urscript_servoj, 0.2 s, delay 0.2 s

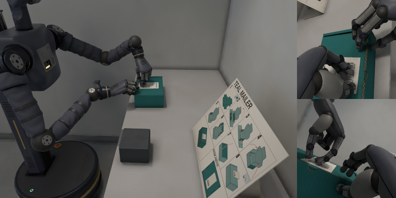R joints 20 20 -55 114 -46 -47 80, 542 22 828, 74 36 -56, 60 1 80, 22, tips 15 28 125, 24 65 125, 6 65 125, -10 40 66, -22 39 60. L joints 53 23 -36 92 57 -93 -11, 571 105 842, -8 11 -99, -58 80 14, 12, tips 15 -33 124, 24 -61 126, 6 -60 125, -10 -40 66, -21 -39 60. Torso joints 569. Base. Camera 664 -998 1380, -4 86 -51, 100 4 -1
servoj([0.3516, 0.3569, -0.9611, 1.9916, -0.8092, -0.8136, 1.3935]) # right
rq_move(197) # right
set_thumb([0.015, 0.028, 0.125]) # right
set_index([0.024, 0.065, 0.125]) # right
set_middle([0.006, 0.065, 0.125]) # right
set_ring([-0.010, 0.040, 0.066]) # right
set_little([-0.022, 0.039, 0.060]) # right
servoj([0.9218, 0.3975, -0.6275, 1.6134, 0.9996, -1.6316, -0.1855]) # left
rq_move(223) # left
set_thumb([0.015, -0.033, 0.124]) # left
set_index([0.024, -0.061, 0.126]) # left
set_middle([0.006, -0.060, 0.125]) # left
set_ring([-0.010, -0.040, 0.066]) # left
set_little([-0.021, -0.039, 0.060]) # left
set_torso([0.569])
set_base([0.000, 0.000, 0.0000])

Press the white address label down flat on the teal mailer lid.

servoj([0.3476, 0.3621, -0.9596, 2.0000, -0.8095, -0.8146, 1.3928]) # right
rq_move(183) # right
set_thumb([0.014, 0.024, 0.124]) # right
set_index([0.023, 0.069, 0.125]) # right
set_middle([0.006, 0.070, 0.125]) # right
set_little([-0.021, 0.039, 0.060]) # right
servoj([0.9248, 0.3969, -0.6271, 1.6168, 1.0029, -1.6389, -0.1806]) # left
rq_move(208) # left
set_thumb([0.015, -0.028, 0.124]) # left
set_index([0.024, -0.064, 0.125]) # left
set_middle([0.006, -0.065, 0.125]) # left
set_base([0.000, 0.000, -0.0002])
